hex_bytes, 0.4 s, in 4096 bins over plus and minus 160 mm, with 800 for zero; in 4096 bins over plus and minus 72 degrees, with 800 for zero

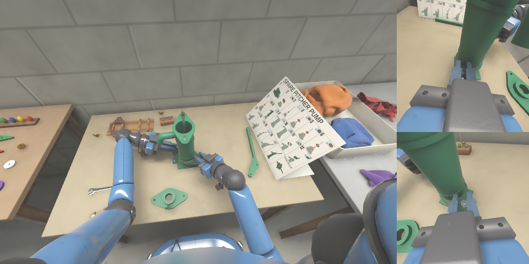R 2 640 375, -54 47 69, 79 0 62, 19. L -116 640 424, 94 33 -3, -3 0 -100, 12. Base. Camera 716, 0 78 63, 100 0 0

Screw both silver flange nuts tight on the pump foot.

80480A8058BF7F479BB5B7FA8018078C38057B1B57800800800
